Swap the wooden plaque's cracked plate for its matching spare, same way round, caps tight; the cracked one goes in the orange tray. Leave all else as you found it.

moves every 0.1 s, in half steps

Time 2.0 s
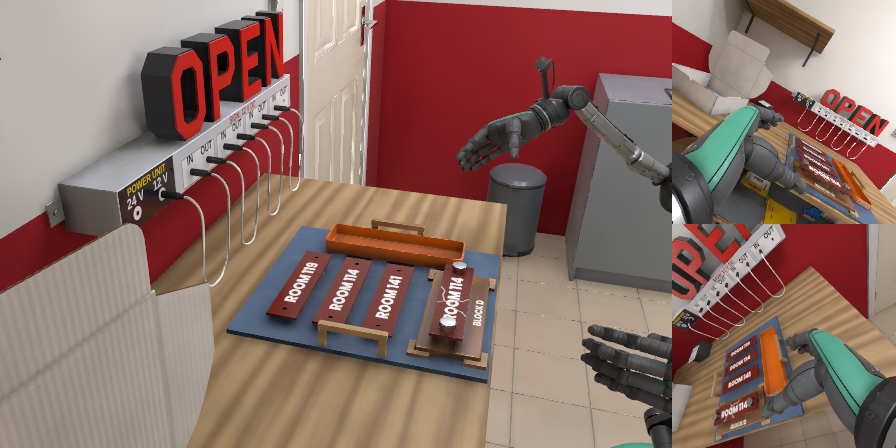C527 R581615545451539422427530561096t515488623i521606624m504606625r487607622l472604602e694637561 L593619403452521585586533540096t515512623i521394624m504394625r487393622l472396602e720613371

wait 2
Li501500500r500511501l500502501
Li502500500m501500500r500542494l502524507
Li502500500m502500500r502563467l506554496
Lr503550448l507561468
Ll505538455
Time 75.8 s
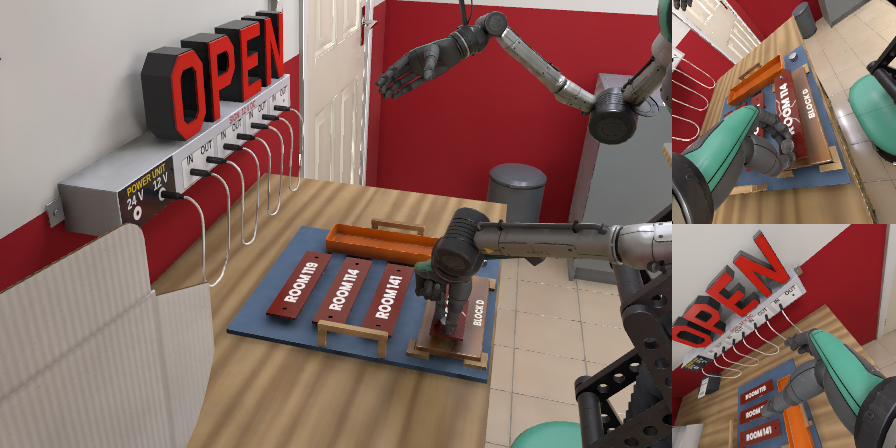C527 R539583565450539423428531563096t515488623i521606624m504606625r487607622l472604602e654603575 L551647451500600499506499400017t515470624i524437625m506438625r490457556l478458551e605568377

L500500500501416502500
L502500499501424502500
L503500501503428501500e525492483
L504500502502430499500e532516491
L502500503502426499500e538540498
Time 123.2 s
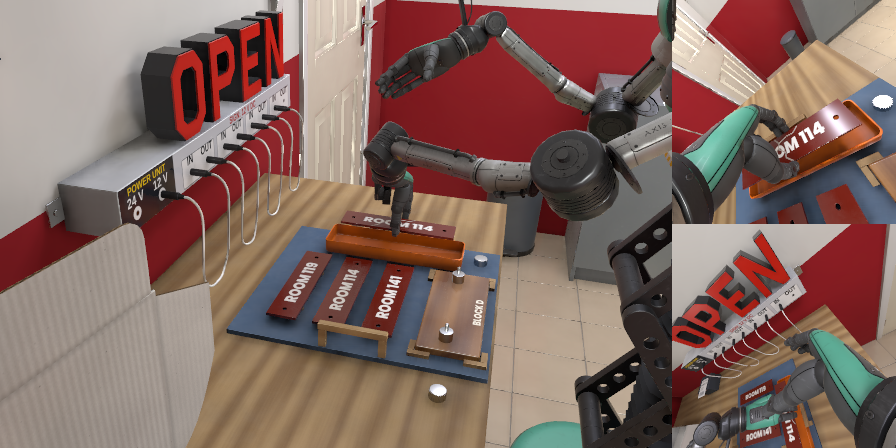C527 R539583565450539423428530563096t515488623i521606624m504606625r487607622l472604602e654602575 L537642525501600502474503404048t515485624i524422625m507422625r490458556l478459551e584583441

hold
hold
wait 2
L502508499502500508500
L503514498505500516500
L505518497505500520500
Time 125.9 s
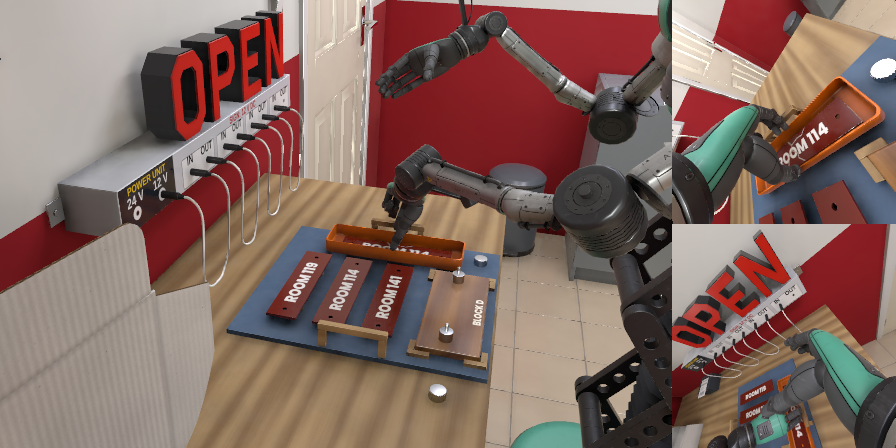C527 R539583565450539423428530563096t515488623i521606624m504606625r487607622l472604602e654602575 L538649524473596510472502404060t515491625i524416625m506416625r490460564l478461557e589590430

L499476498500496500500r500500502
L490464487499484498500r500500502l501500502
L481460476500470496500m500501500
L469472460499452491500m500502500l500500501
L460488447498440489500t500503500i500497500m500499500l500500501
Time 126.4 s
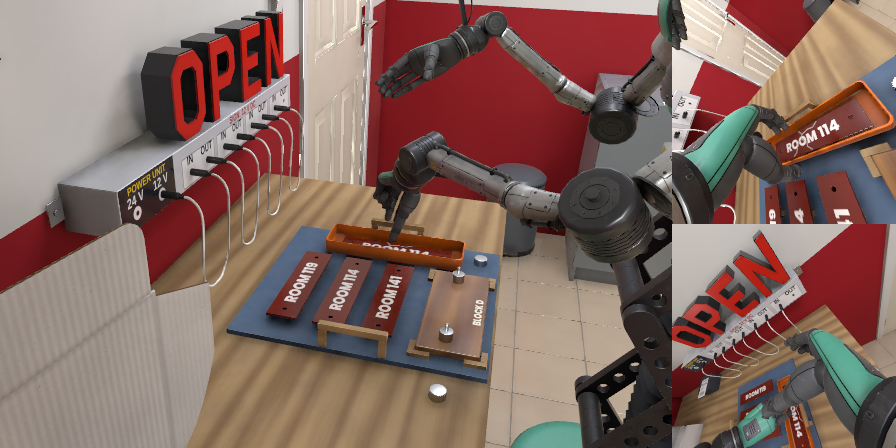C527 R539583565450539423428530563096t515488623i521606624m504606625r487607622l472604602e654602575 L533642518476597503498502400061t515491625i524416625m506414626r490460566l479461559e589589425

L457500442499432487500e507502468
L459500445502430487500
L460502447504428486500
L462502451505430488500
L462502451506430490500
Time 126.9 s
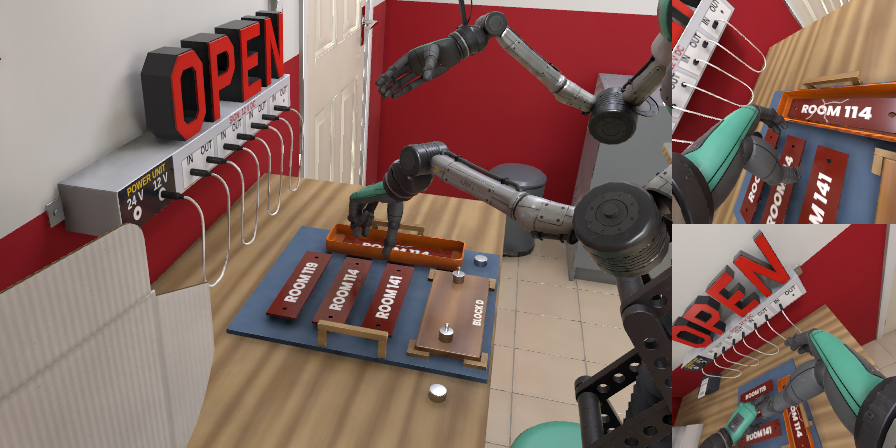C527 R539583565450539423428530563096t515488623i521606624m504606625r487607622l472604602e654602575 L523642504489599494556501417066t515493625i524413625m506412626r490460566l479461560e592591419

L462502448507430489500
L460502444508430490500
L460502444509434492500
L462504448509444495500
L466504455507454496500
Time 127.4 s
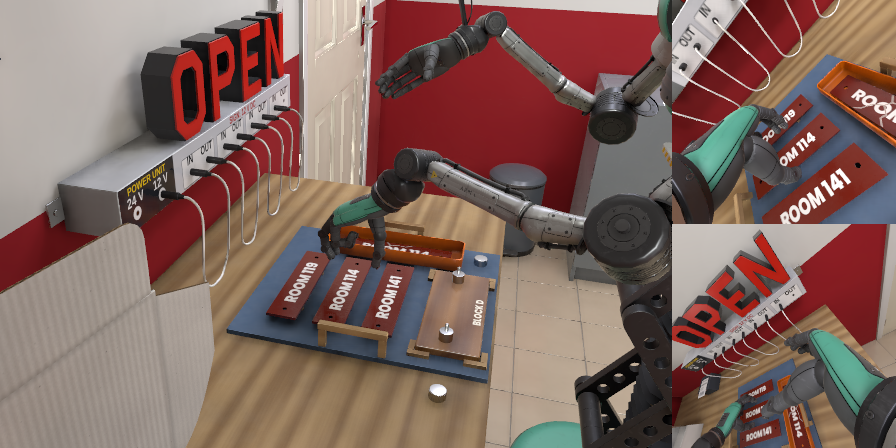C527 R539583565450539423428530563096t515488623i521606624m504606625r487607622l472604602e654602575 L514643490498600498592501460066t515493625i524413625m506412626r490460566l479461560e595594419

L474510464505466497500
L482516473503478498500
L491516484500488500500
L496514493
hold
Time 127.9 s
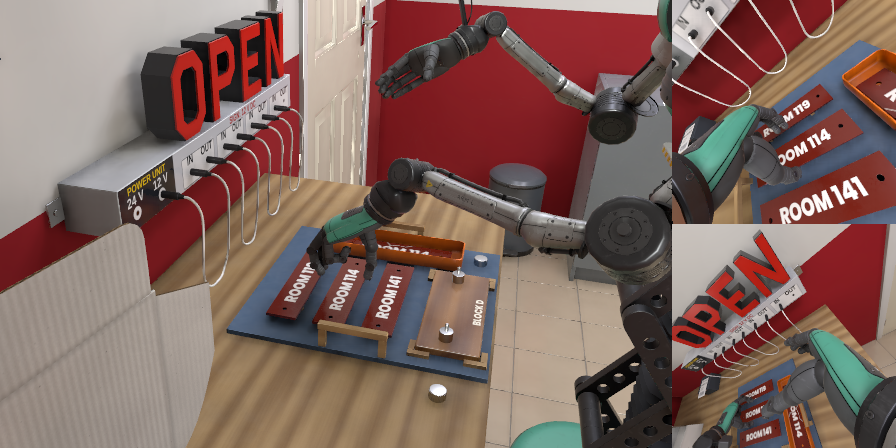C527 R539583565450539423428530563096t515488623i521606624m504606625r487607622l472604602e654602575 L511646485500600500597500474066t515493625i524413625m506412626r490460566l479461560e596595420

hold
hold
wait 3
L502512499501500502500
L502524499t500498500i500503500m500503500
L503534501501502502500t500497500i500502500m500502499
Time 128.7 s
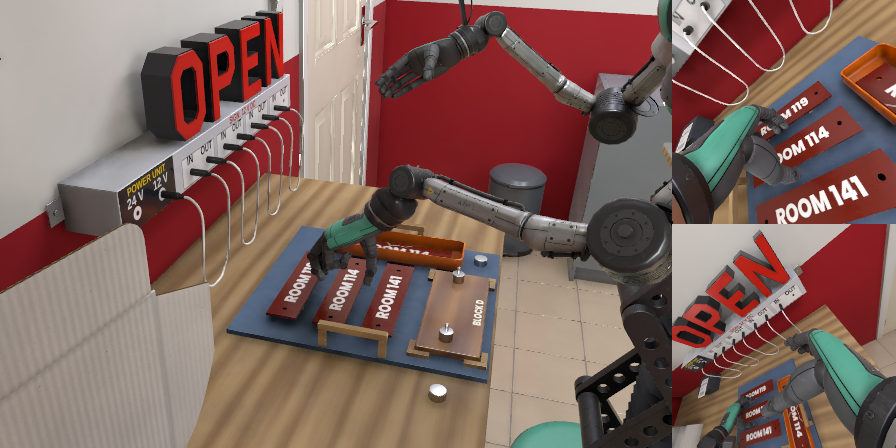C527 R539583565450539423428530563096t515488623i521606624m504606625r487607622l472604602e654602575 L511649485499600500596501474064t515493625i524414625m506414626r490460566l479461560e597596420

L503532501502502503500t500492500i500504500m500504499r500500497l500499498
L503528501t500499500i500501500m500501500r499500500l501500500
L502520499r500500501
Li500499500l500500501
L500502500
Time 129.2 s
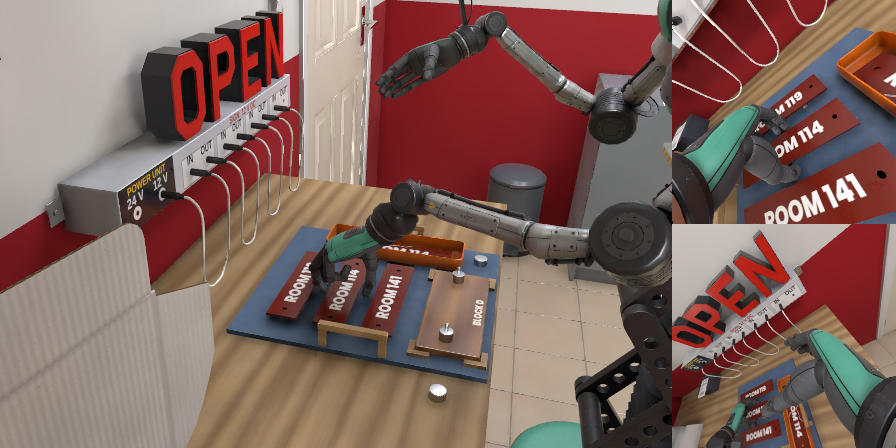C527 R539583565450539423428530563096t515488623i521606624m504606625r487607622l472604602e654602575 L511655485498600501596503473060t515491625i524416625m506415625r490460566l478461560e598597421

hold
Lt500495500i500505500m500505500
hold
Li500505500m500505500
Lt500496500i500505500m500505500
Lt500496500i500505500m500505500
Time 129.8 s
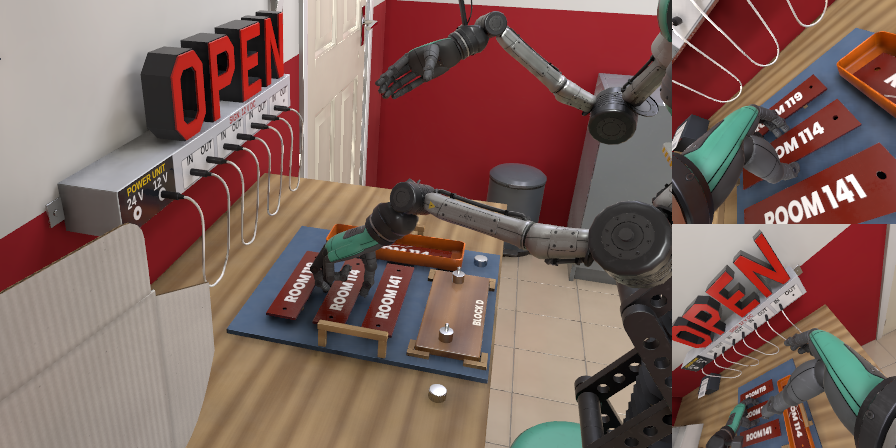C527 R539583565450539423428530563096t515488623i521606624m504606625r487607622l472604602e654602575 L511655485498600501596503473050t515486625i524422626m506422626r490460566l478461560e598597421

Lt500498500i500501500m500501500
Lt500493499i499501499m500501499r500500498l501500498
Lt500491499i499502500m500502499r500500497
Li500503500m500503499r500500497l501500497
Lt501492499i500506500m500506499r500500497
Lr500500497l501500498
Lt501491499r500500497l500500498
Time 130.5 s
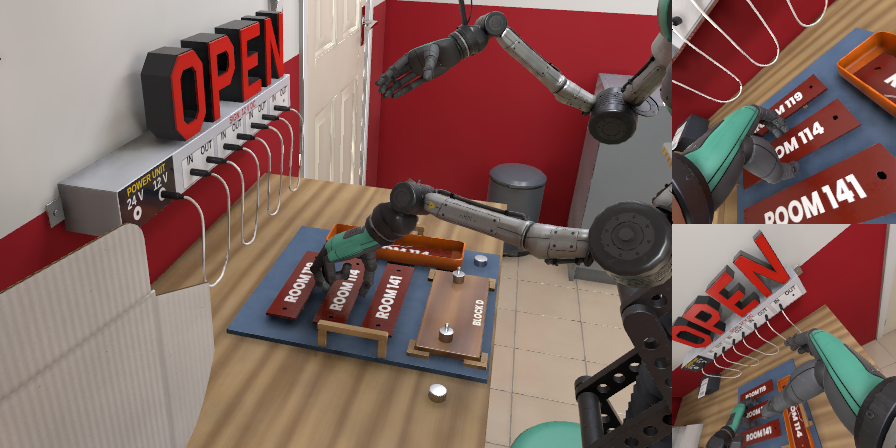C527 R539583565450539423428530563096t515488623i521606624m504606625r487607622l472604602e654602575 L511655485498600501596503473048t515485624i524422626m506422625r490460562l479461556e598597421

hold
L500496500m500504499r500500497l500500498
L500492500
L500480500r500499497l500499498
L500468500e491490489
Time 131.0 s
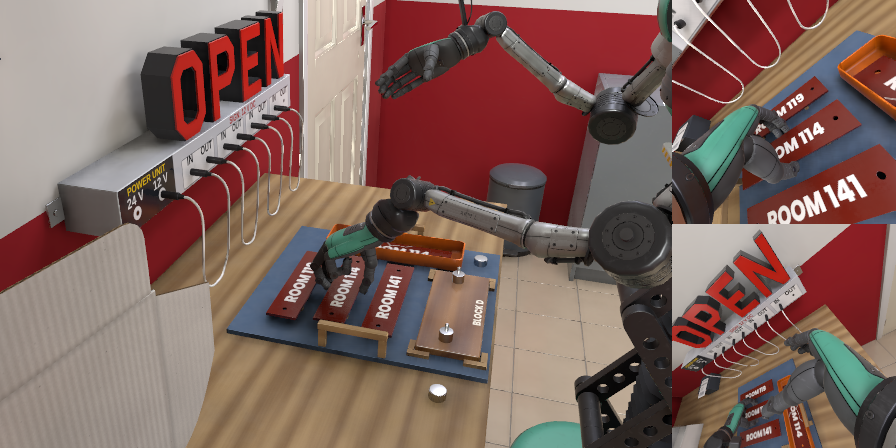C527 R539583565450539423428530563096t515488623i521606624m504606625r487607622l472604602e654602575 L511652485498600501596503473048t515485624i524422626m506422625r490460558l479460553e598597420

L508454498
L521444492r499499499l500499499
L545450485
L567468479
L582486477r500498499l500499499
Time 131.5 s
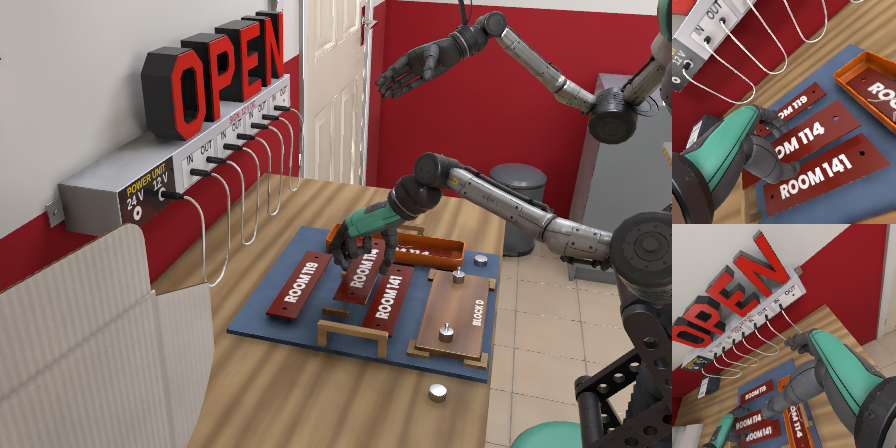C527 R539583565450539423428531562096t515488623i521606624m504606625r487607622l472604602e654602575 L521642482497600501596503473048t515485624i524422626m506422625r490458556l478459552e601596412

L582492477499500498500
L571494479
L562498482
L552498486
L544498488
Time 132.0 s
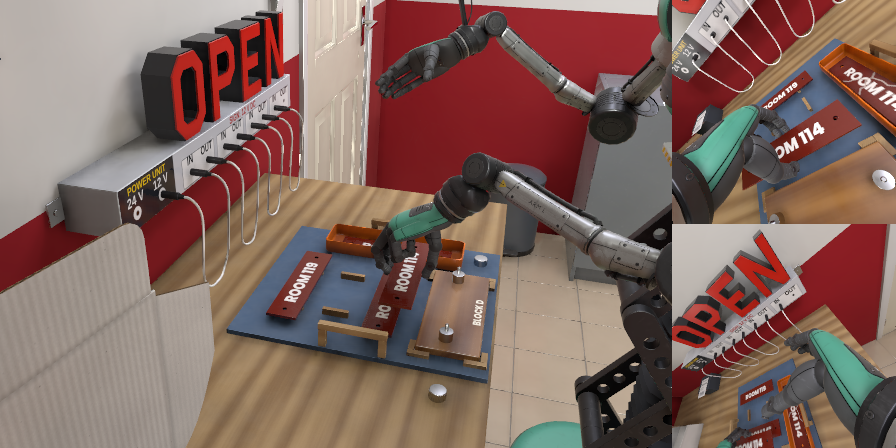C527 R539583565450539423428531563096t515488623i521606624m504606625r487607622l472604602e654602575 L538640478497600500596503473048t515485624i524422626m506422625r490457556l478458551e610598401

L534498491
L525498492
L516498495
Le499494494
hold
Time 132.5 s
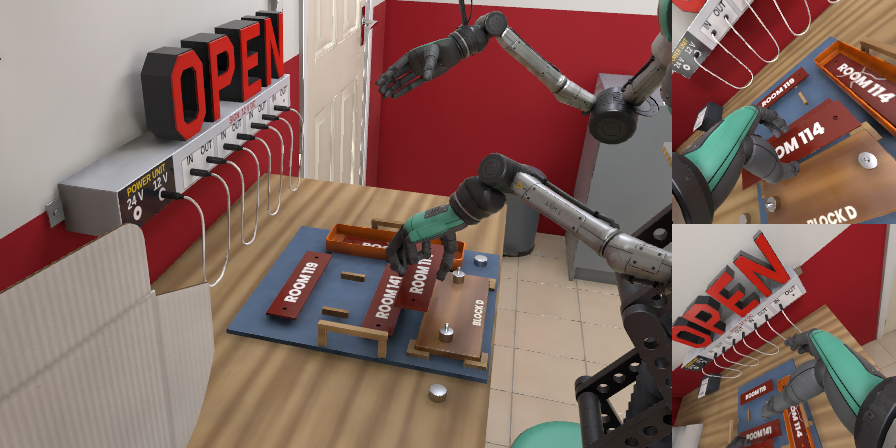C527 R539583565450539423428530563096t515488623i521606624m504606625r487607622l472604602e654602575 L542640476498600500596502473048t515485624i524422626m506422625r490457556l478458551e613597397

hold
hold
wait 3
L510500497
L522502494
L533504490
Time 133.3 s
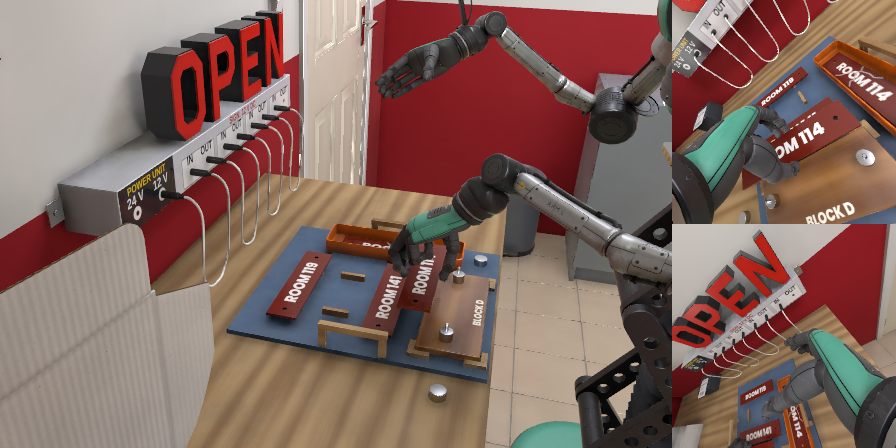C527 R539583565450539423428531563096t515488623i521606624m504606625r487607622l472604602e654602575 L544641476498600500596502473048t515485624i524422626m506422625r490457556l478458551e614597396

L541506487
L546508487
L544508488500502500500
L534512491
L524516493
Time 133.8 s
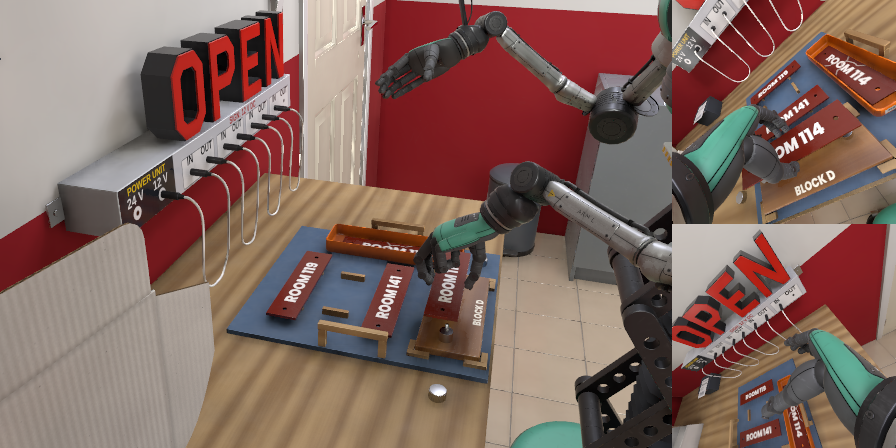C527 R539583565450539423428530563096t515488623i521606624m504606625r487607622l472604602e654602575 L555643473497600500596503472048t515485624i524422626m506422625r490457556l478458551e620595391

L512516497
L506514499
hold
hold
L500500500
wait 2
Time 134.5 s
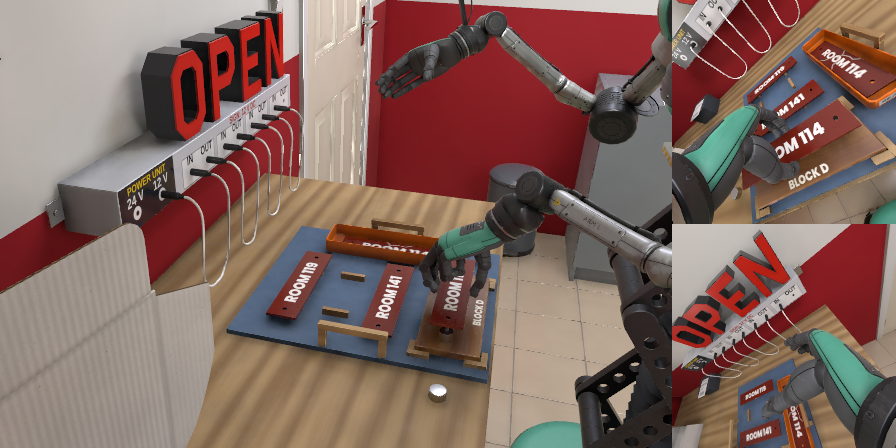C527 R539583565450539423428530563096t515488623i521606624m504606625r487607622l472604602e654602575 L556646473498600500596502472048t515485624i524422626m506422625r490457556l478458551e622596390

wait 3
L500500500503500501500
L500502500
L500504500
L500506500
L500508500
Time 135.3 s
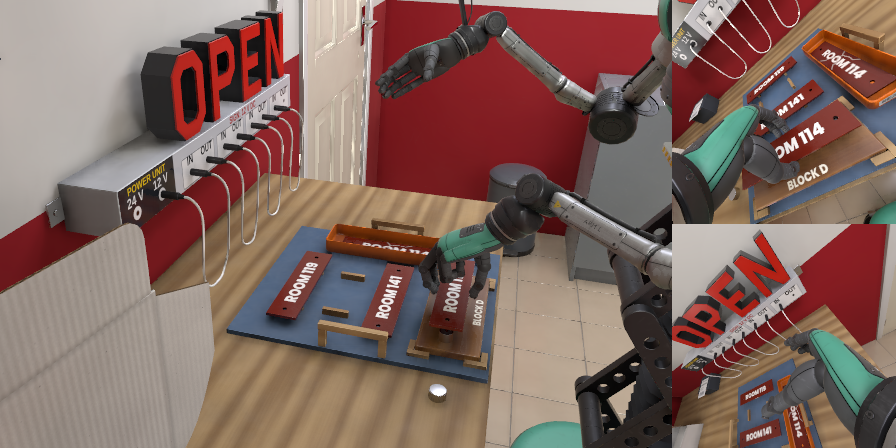C527 R539583565450539423428530563096t515488623i521606624m504606625r487607622l472604602e654602575 L556647473497600502596503472048t515485624i524422626m506422625r490457556l478458551e622596390

L500508500
hold
hold
hold
L500506500
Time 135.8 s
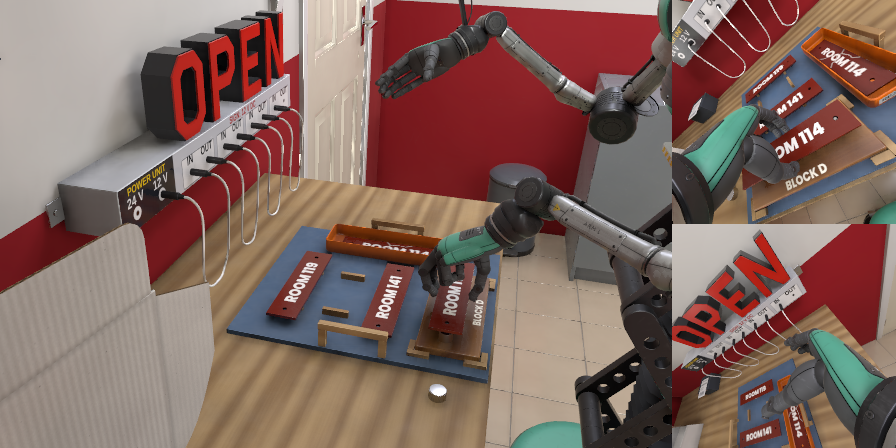C527 R539583565450539423428530563096t515488623i521606624m504606625r487607622l472604602e654602575 L556648473497600502596503472048t515485624i524422626m506422625r490457556l478458551e622596390

L500510500
L500512500
L500508500
hold
L500502500t499491499i500505499
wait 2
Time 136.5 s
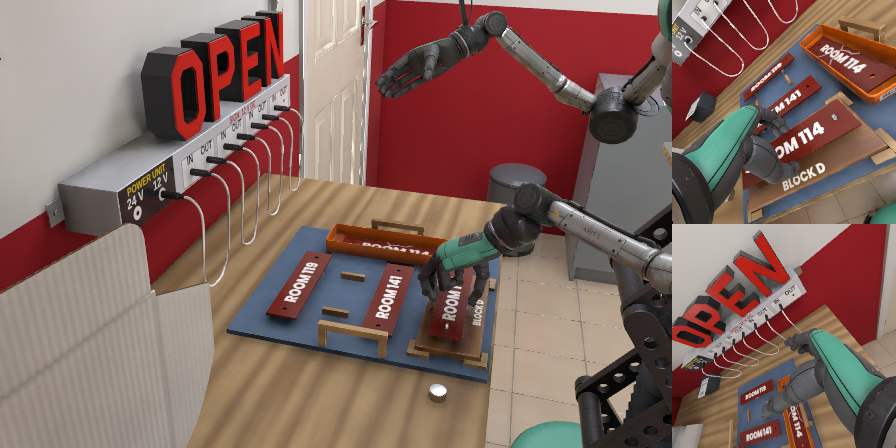C527 R539583565450539423428530563096t515488623i521606624m504606625r487607622l472604602e654602575 L556650473497600502596503472048t515486624i524423625m506422625r490457556l478458551e623596391

hold
L500500500
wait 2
L500500500502498499500t500495500i500502500m500502500
Lt501500500i500500501m500501500
Lt500501500i500499500m500499500
Lt500502500i500498500m500498500
Lt500502500m500497500
Lt500503500i500497500m500497500
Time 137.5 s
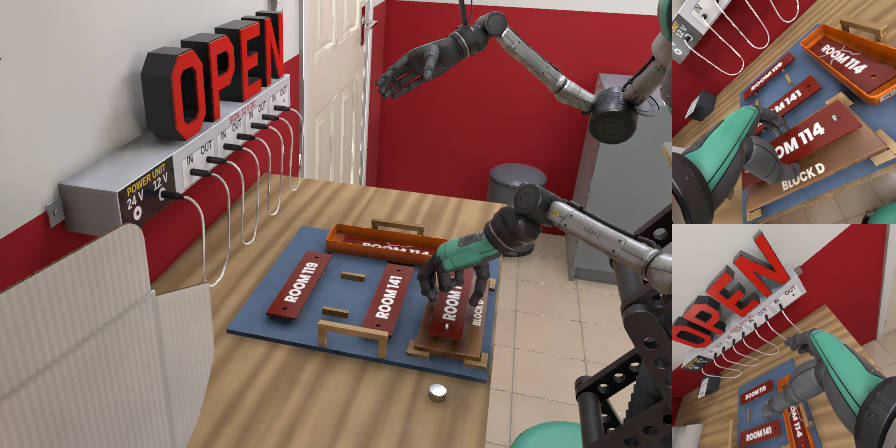C527 R539583565450539423428530563096t515488623i521606624m504606625r487607622l472604602e654602575 L556650473498600502596503473053t515488624i524420626m506420625r490457556l478458551e623597391

Lt500503500i500495500m500495500r500502504l500502503
Ll500501503
Lr500502507l501502505
L500490500t500493500i499507500m500507500r500501507l501502507
L499476498t500498500i499504500m500505500
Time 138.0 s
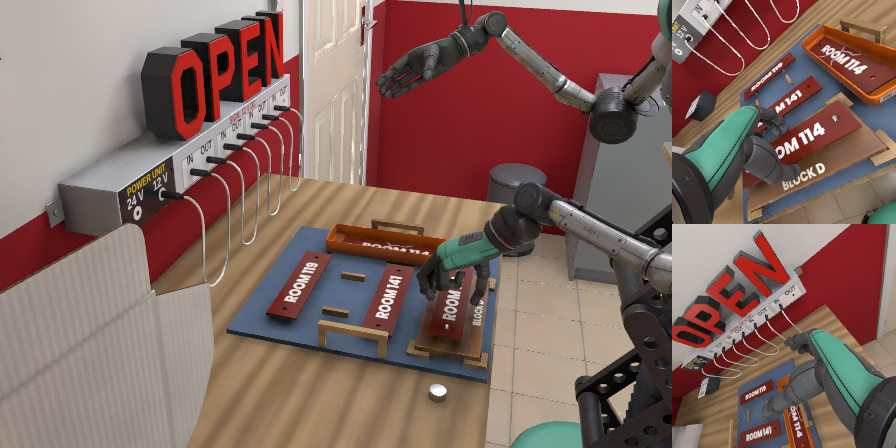C527 R539583565450539423428530563096t515488623i521606624m504606625r487607622l472604602e654602575 L556649473498600502596503473053t515488625i524420626m506419625r490460564l479461558e623596391

L497460488500496500500t500494500i499502500m500502500r500500502l500500502
L494450474500492500500t500499500i500502500m500502500r500500501l500500501
L486454448499486498500t500496500i500505500m500505500e493468465
L478472423499480498500t500496500e500458453
L474488404499476498500t500496500i500504500m500504500e509452448
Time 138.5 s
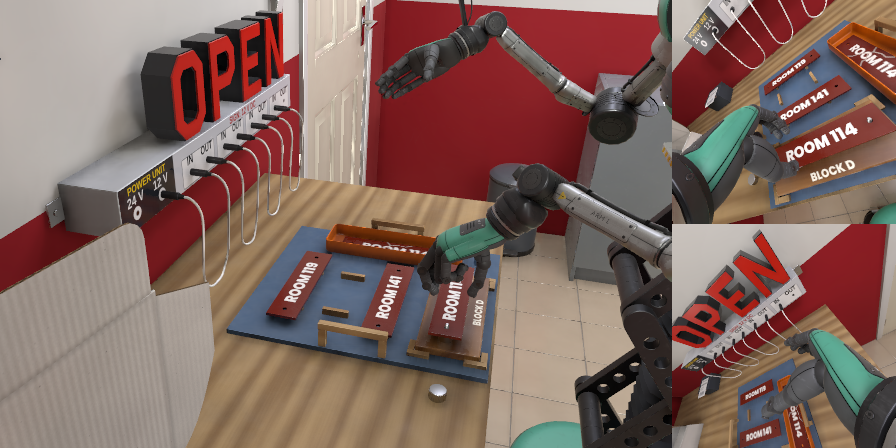C527 R539583565450539423428531563096t515488623i521606624m504606625r487607622l472604602e654602575 L553640461498600502599502484043t515483625i523425626m506425625r490460566l478461560e622590384

L473496395499474498500t500499500i500501500m500501500e515450450
L473500395499472498500t500495499i500504499m500503499r500500499l501499499e513448455
L473500400499472498500t500498500i500501500m500501500r500500501l501500500
L474504409499476498500t500497500i500502500m500502500r500500499
L478512420499480498500t500500501i500499500m500500501r500500501
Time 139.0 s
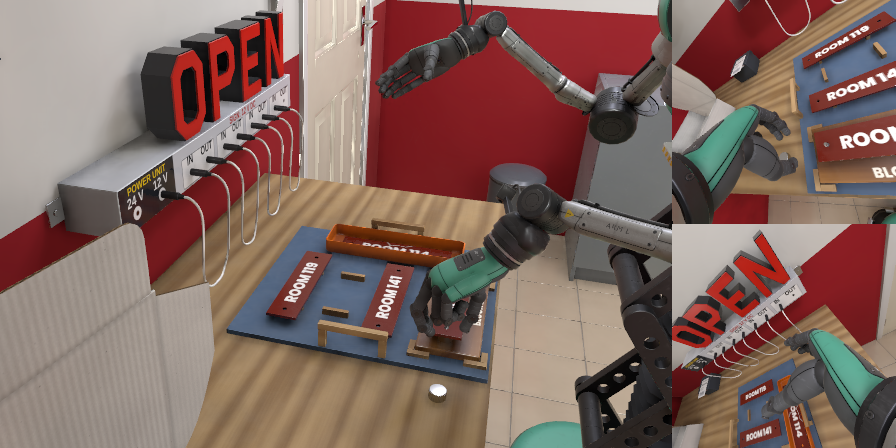C527 R539583565450539423428530563096t515488623i521606624m504606625r487607622l472604602e654602575 L546640436500600501600500507036t515479624i523428625m506428625r490460566l479461560e626577373

L482522434497484499500
L487532450498488501500m500499500
L490536464498490501500t500500499
L495536475500492500500
L496530486
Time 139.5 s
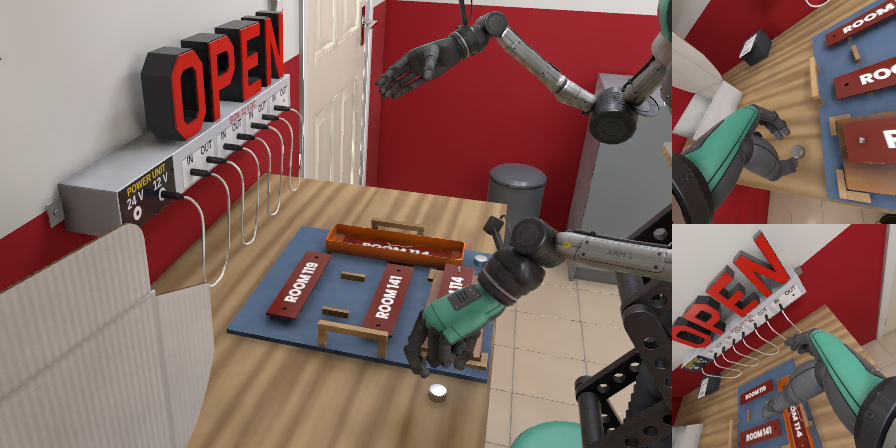C527 R539583565450539423428530563096t515488623i521606624m504606625r487607622l472604602e654602575 L544648425500600501599500516037t515479624i523427625m506427625r490460567l479461560e628576371

L498522492
L500512496
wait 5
L500500500
hold
hold
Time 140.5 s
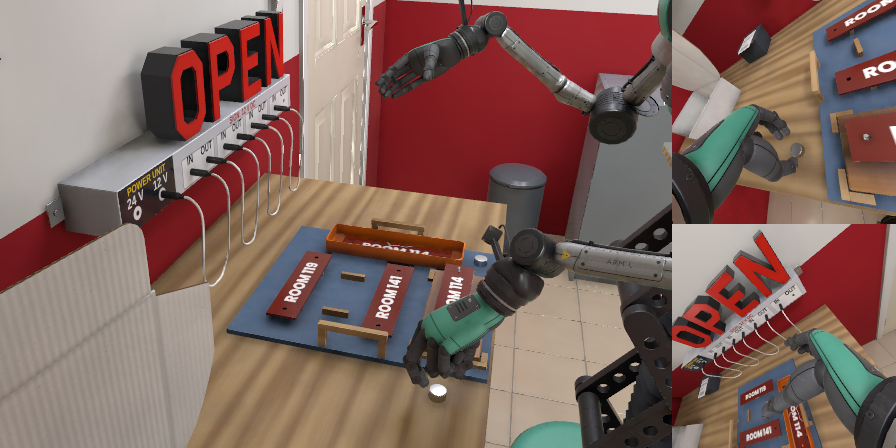C527 R539583565450539423428530563096t515488623i521606624m504606625r487607622l472604602e654602575 L544651424500600501599500516038t515479624i523427625m506427625r490460567l479461560e629578372

L501510502
L500520504t500498500i500502500m500503500
L499528503499500498500t500493500i500508500m500509500
L498526501t500497500i500503500m500502500r500500499
L500522500t500495499i500502499m500502499l500500499
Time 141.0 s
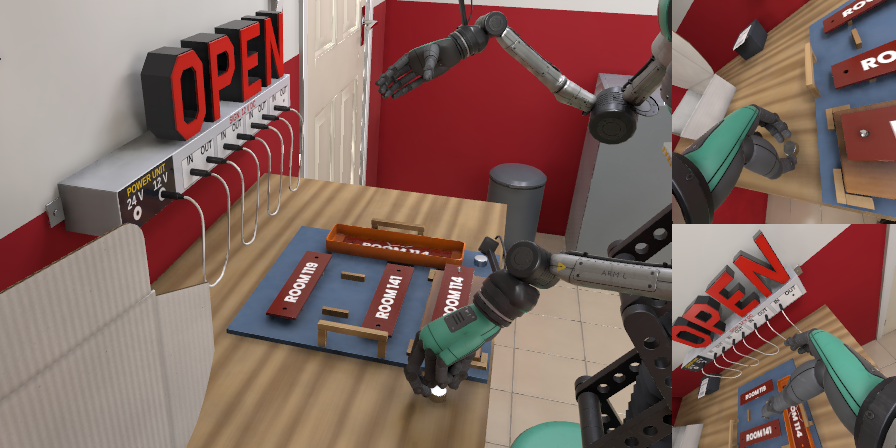C527 R539583565450539423428530563096t515488623i521606624m504606625r487607622l472604602e654602575 L543656425501600500599499516028t515475624i523432625m506432625r490460566l479461560e629581374

L503516501t500500501i500502500m500503500
Lt500498500i500504500
L500502500t500498501i500503501m500504501
Lt500496500i500504500m500504500
Lt500496500
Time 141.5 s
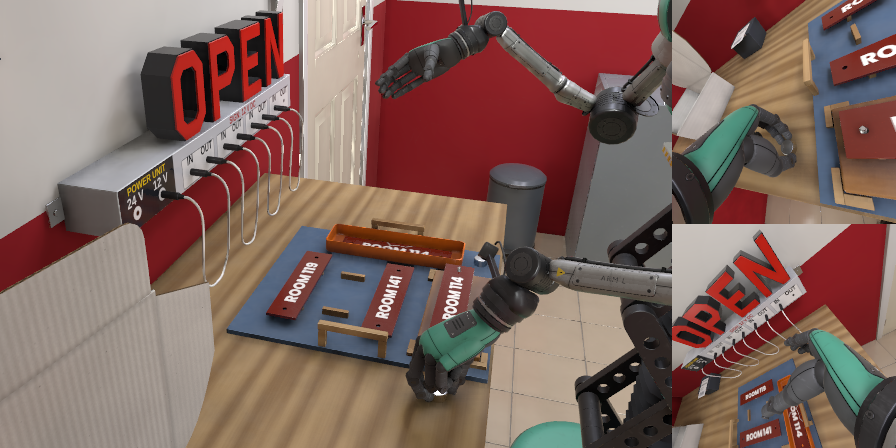C527 R539583565450539423428530563096t515488623i521606624m504606625r487607622l472604602e654602575 L544658425500600500599500516021t515472625i523436625m506436626r490460566l479461559e629582375

L500498500t500497499m500502499
L500486500t500492498i500503499m500505498r500500498l500499498
L500472500500496500500t501487496i499506498m500507497r500500497l501500497
L500452500500488500500t501487496r500500497l501500497e491482489
L502438503500480500500t501486496i499506498m500508497r500500497l501500497
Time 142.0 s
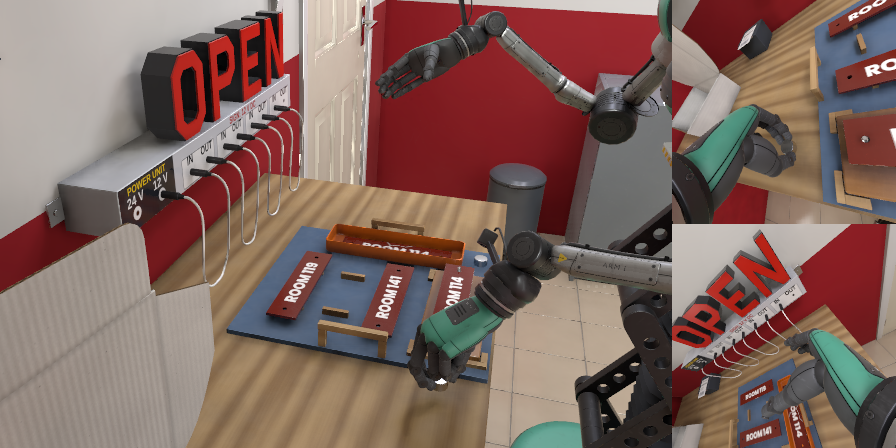C527 R539583565450539423428530563096t515488623i521606624m504606625r487607622l472604602e654602575 L544651425500600500598500522018t516470624i523437625m506437625r490460562l479461556e629580374

L507424519500468500500r500500497
L512422537500458500500r500500497l500500498
L520438558500454500500r500500497l500500498
L524460569499456498500
L526476573499464498500r500499498l500499498
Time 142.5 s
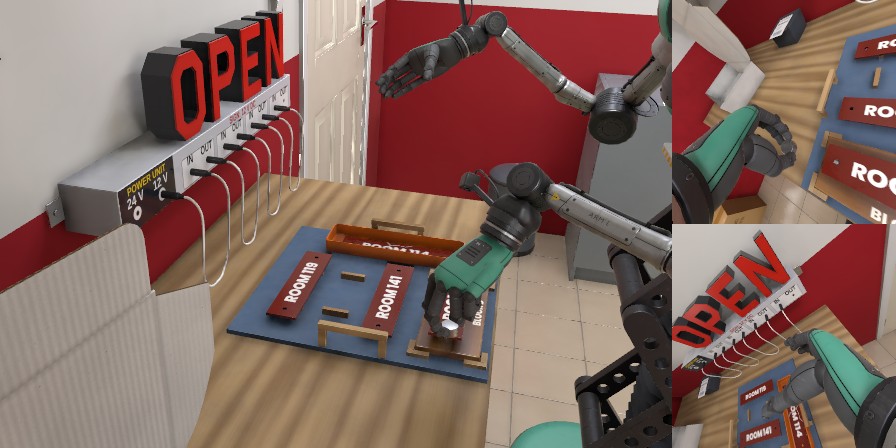C527 R539583565450539423428530563096t515488623i521606624m504606625r487607622l472604602e654602575 L548636436500600500584500554018t516470624i524438625m506437625r490460558l479461553e625590382

L524482565500472500500
L520488553500480500500
L515492542499486498500r499499499l500499499e480524542
L511494531499492498500e484514528
L508496521500496500500e492508518
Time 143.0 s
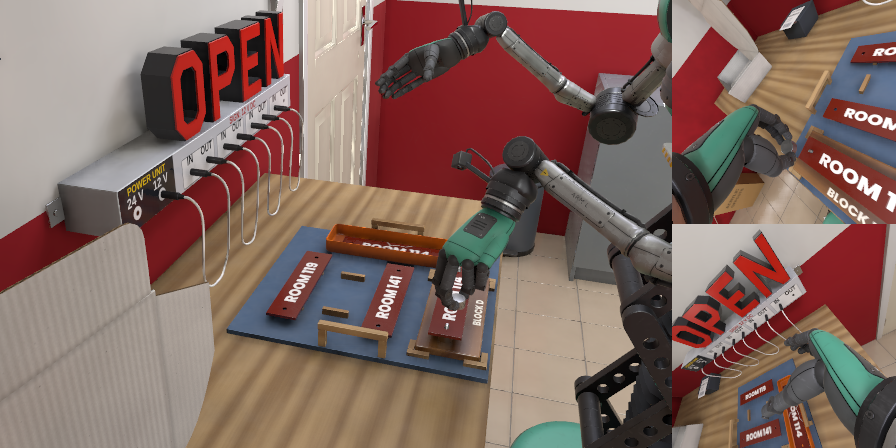C527 R539583565450539423428531563096t515488623i521606624m504606625r487607622l472604602e654603575 L552634448500600500575500566018t516470624i524438625m506437625r490459557l478459551e620599395

L504498511r500499499l500499499e499504510
Le499500503
hold
L500498500
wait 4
L496512505
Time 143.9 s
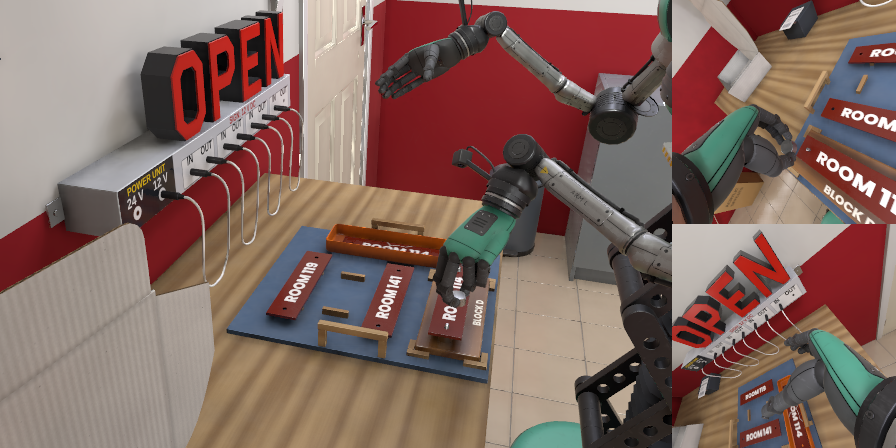C527 R539583565450539423428530563096t515488623i521606624m504606625r487607622l472604602e654602575 L552634449500600500575500566018t516470624i524438625m506437625r490458556l478458550e620599396

L493526509
L491538512
L492544510
L494540506
L498532501
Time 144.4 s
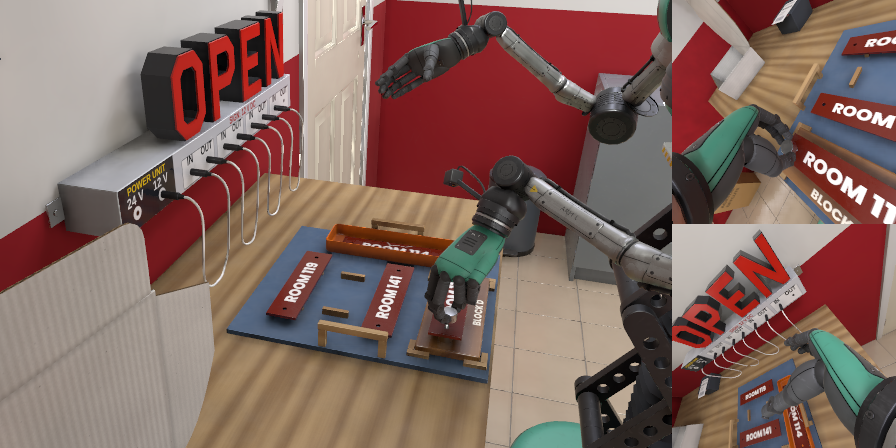C527 R539583565450539423428531563096t515488623i521606624m504606625r487607622l472604602e654602575 L550643451500600500575500566018t516470624i524438625m506437625r490458556l478458550e621601399

L500520500
L503512501
L501506502
L500506500
hold
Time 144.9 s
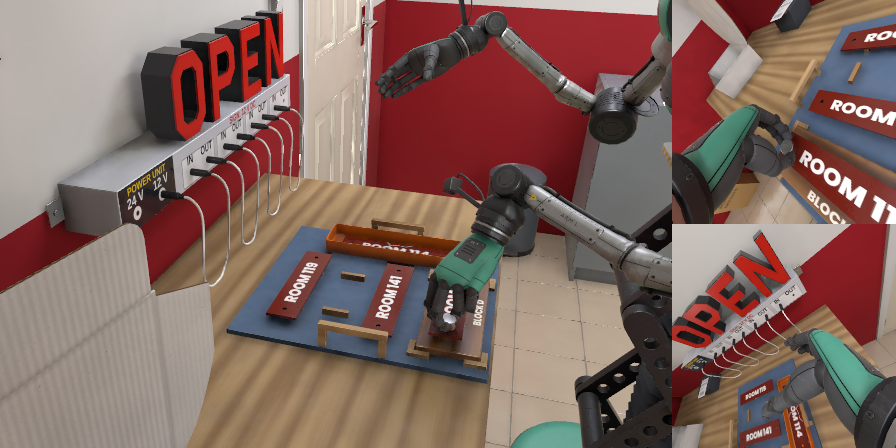C527 R539583565450539423428530563096t515488623i521606624m504606625r487607622l472604602e654602575 L550646451500600500575500566018t516470624i524438625m506437625r490458556l478458550e621602400

hold
hold
L500502500500526500500
L500502500500556500500e503462438
L502502499500588500500
L502502499500608500500
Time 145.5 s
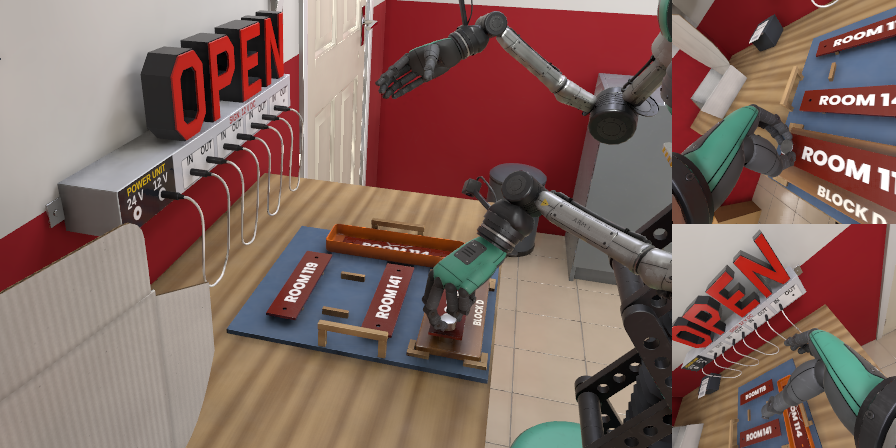C527 R540583565450539423428530563096t515488623i521606624m504606625r487607622l472604602e654602575 L550646451500600500593500537017t516470624i524438625m506437625r490458556l478458550e622595389

L500502500500618500500
L500502500500618500500
L500502500502610499500
L501502502502602499500e456402465
L500502500503592501500e452416482
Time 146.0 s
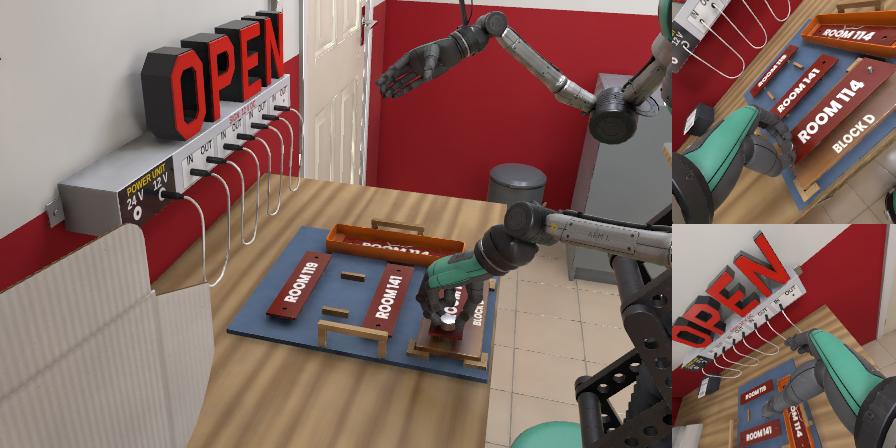C527 R540583565449539423428530563096t515488623i521606624m504606625r487607622l472604602e654602575 L551646451501600499583499444017t516470624i523438624m506437625r490458556l478458550e616570372

L499502498503578501500e459440494
L498502497501570502500
L498502497500568500500
L499504498500574500500
L500504500500582500500t498487497i499506499r500499500
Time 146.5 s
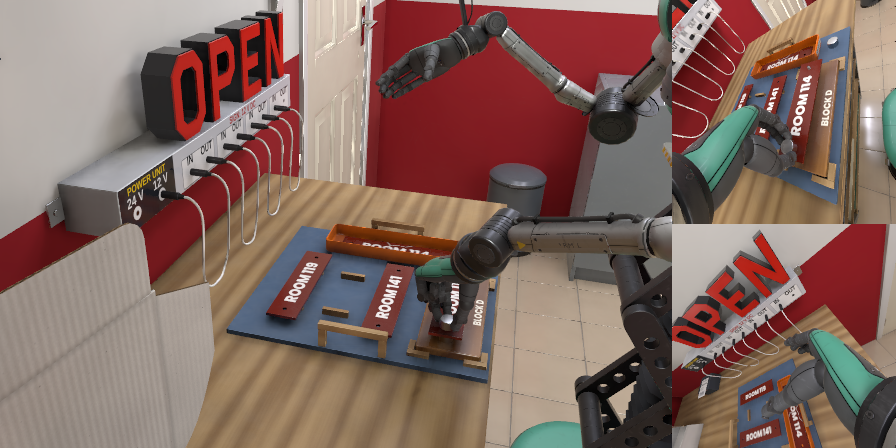C527 R540583565449539423428530563096t515488623i521606624m504606625r487607622l472604602e654602575 L551646451500600499532499405017t517470624i524437625m506438625r490458556l478458550e609564373

L500502500500590500500
L500502500499602498500
L501504502499612498500
L501504502499620498500e434534578
L501504502499622498500
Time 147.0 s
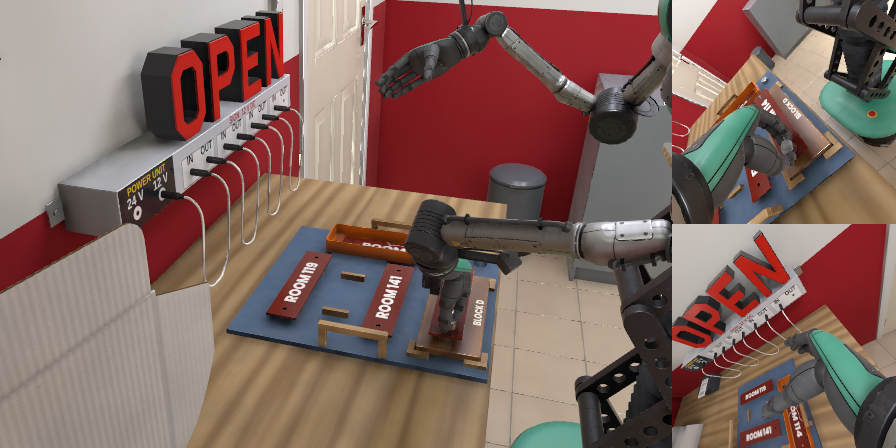C527 R539583565449539423428530563096t515488623i521606624m504606625r487607622l472604602e654602575 L551646451499600500446500416017t516470624i524438625m506438625r490457556l478458550e597573386

L501504502499622498500t498488497i500504499m500506498
L501502502499614498500t498489497
L501502502497596499500i499503499
L501502502497572499500t499493498i499502499m500504498
L501502502499540498500t500498500i500501500m500501500
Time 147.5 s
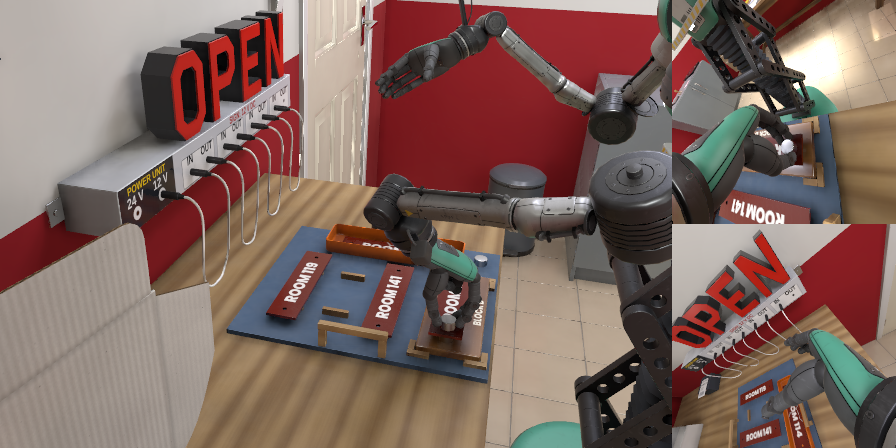C527 R539583565450539423428530563096t515488623i521606624m504606625r487607622l472604602e654603575 L551646451500600500401500489018t516471624i524438625m507438625r490457556l478458550e586575402

L501502502500506500500t500501500i500499500m500499500
L501502502500470500500t499501500i500499500m500498500
L500502500500438500500t499501500i500498500m500498500e519496466
L500500500500410500500t500502500i500497500m500497500
L501498497500392500500t500506500i500493500m500493500r500501502l500501501
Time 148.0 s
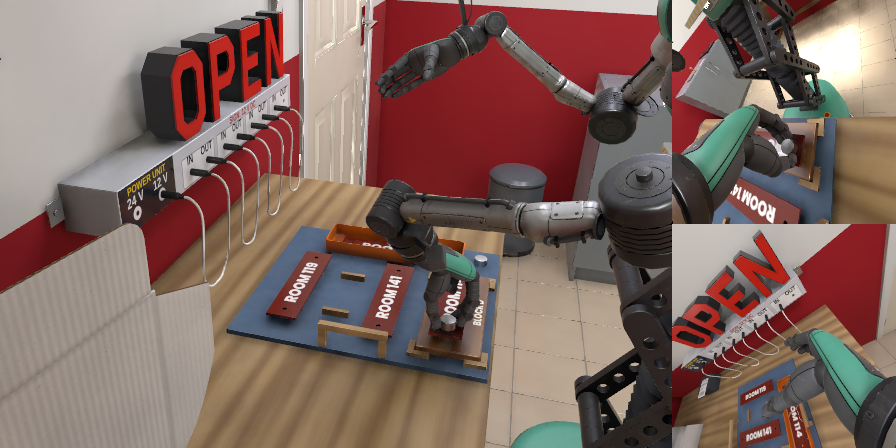C527 R539583565450539423428530563096t515488623i521606624m504606625r487607622l472604602e654602575 L550647451500600500409500458023t516474625i524435625m507435625r490457556l478458550e589575397

L501498497503384501500m500493500r500500504l501502505
L500496496503382501500t499503500r500501504l500501504
L499496498503380501500r500502506l501502504e561460418
L499496498503384501500r500502505l500501504
L499496498501398502500r500501505l501501504
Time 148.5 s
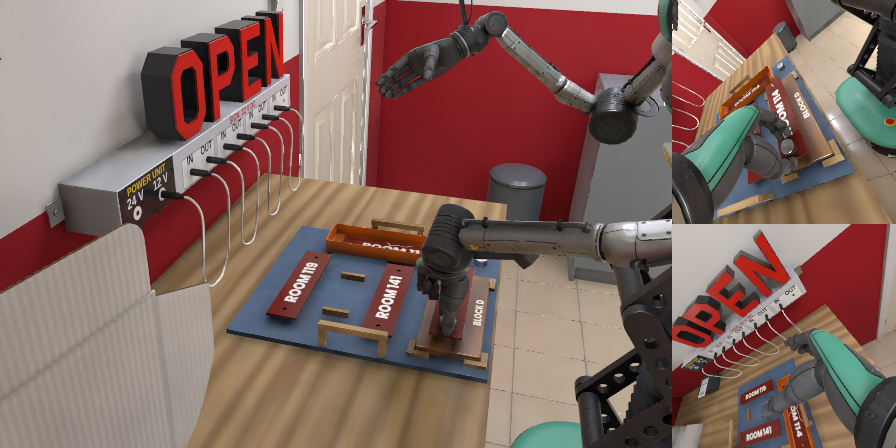C527 R539583565450539423428531562096t515488623i521606624m504606625r487607622l472604602e654602575 L550646451500600499489499401035t515478625i524429625m507428625r490460563l479461556e604568378

L500498500501412502500r500500502
L501498502501420502500r500500501
L501498502503424501500l500500501
L504498502503428501500r500500501e529502486
L504498502503428501500e535528493
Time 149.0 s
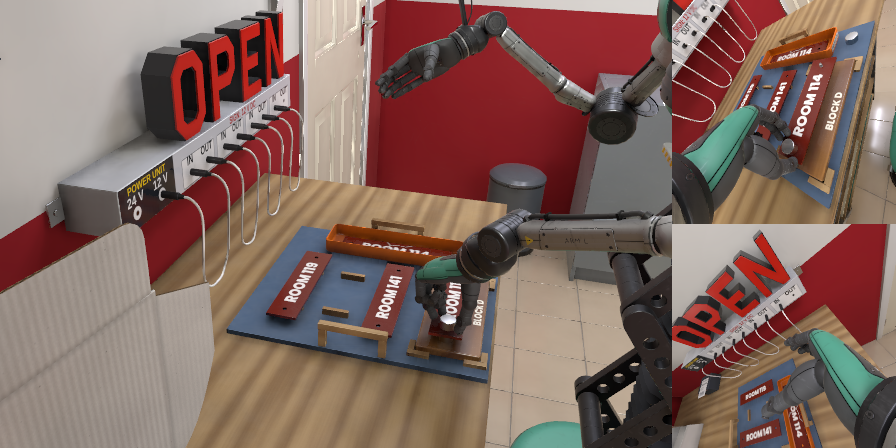C527 R539583565450539423428530563096t515488623i521606624m504606625r487607622l472604602e654602575 L551646451500600499557499418035t515478625i524429625m507428625r490460566l479461559e611563371

L504500502502418499500e546558503
L500500500500408500500
L496500498498396501500
L495500499498386501500t500498500m500501500
L497500499500380500500t500493500i500505500m500505500
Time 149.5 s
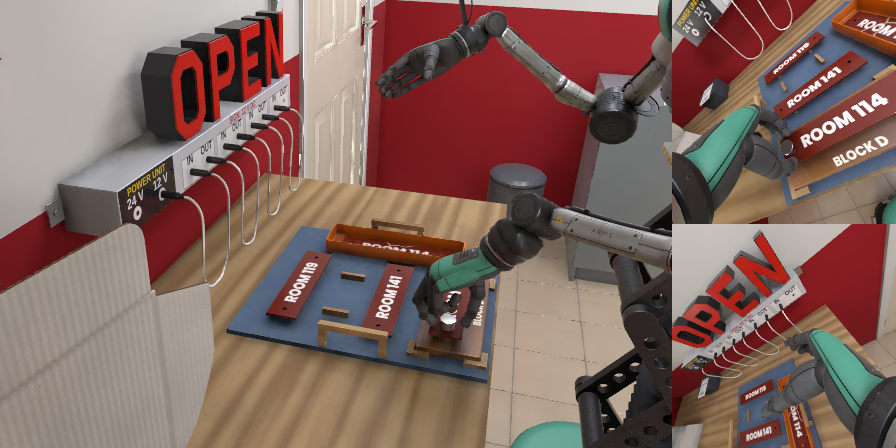C527 R539583565450539423428530563096t515488623i521606624m504606625r487607622l472604602e654602575 L550646451501600501599500486034t515478625i524429625m507429625r490460566l479461560e621581377

L500500500498380501500
L502500499497392499500t500494500i500505500m500505500
L503502501497410499500t500499500i500505500m500505500
L501502502499442498500t500496499i499501500m500501500
L501502502499472498500t501492497i499502499m500502498r500500498l500500499
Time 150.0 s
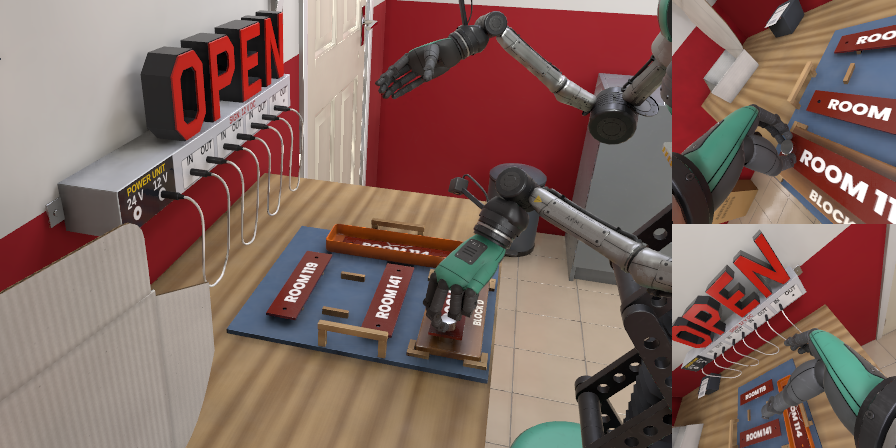C527 R539583565450539423428531563096t515488623i521606624m504606625r487607622l472604602e654602575 L550646451499600501577500564021t515472625i524436625m507435626r490460566l479461560e623602399

Lt501487496i499503498m499504497r500500497l501500497
L502500499t501489497
Li500504499m500505498r500500497l501499497
L499500498499518498500t501488497i499505499m500505499r500500497
L499500498499544498500t501491497i499504499m500504499r500500497l500500498
